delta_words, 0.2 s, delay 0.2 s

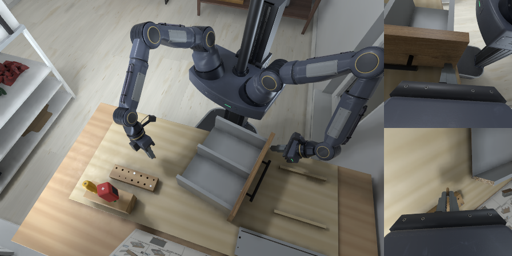R -190 889 390, 29 91 -29, 70 -41 -59, 6. L 351 910 427, -59 72 37, 53 0 85, 0. Base. Camera 988, -1 86 51, 100 2 0

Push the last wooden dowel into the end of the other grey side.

R right 50 down 12 away 56 tipaway 4 cw 9 tipright 15 close 6 L down 1 tipaway 0 B500500500
